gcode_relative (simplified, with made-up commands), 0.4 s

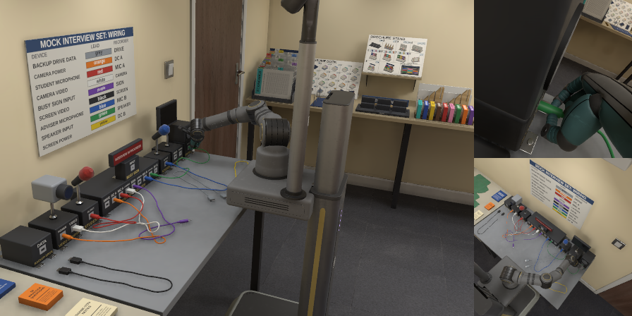R 567 -362 28, 42 -4 -90, -9 -100 0, 0, tips 12 31 88, 15 47 91, 5 38 52. Base. Camera -334 1544 806, 31 -88 -36, -94 -34 4

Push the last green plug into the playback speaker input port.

G91 G1 X-1.4 Y0.1 Z0.4
